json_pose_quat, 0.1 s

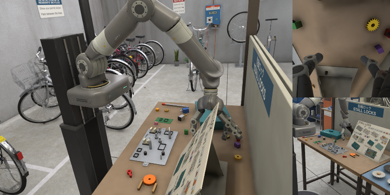R 606 73 61, 4 -26 -97, 99 14 0, 102, tips 0 -62 178, 30 124 157, 0 63 180, -30 122 159. Base. Camera 785 -759 599, -47 80 -38, 88 47 -10
{"arm": {"position": [0.606, 0.073, 0.061], "rotation": [0.098, 0.651, 0.748, -0.085], "gripper": 0.102, "thumb": [0.000, -0.062, 0.178], "index": [0.030, 0.124, 0.157], "middle": [0.000, 0.063, 0.180], "ring": [-0.030, 0.122, 0.159]}, "base": [0.000, 0.000, 0.000]}

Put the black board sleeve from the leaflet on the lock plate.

{"arm": {"gripper": 0.152, "thumb": [0.000, -0.092, 0.176], "middle": [0.000, 0.090, 0.178], "ring": [-0.030, 0.126, 0.156]}}
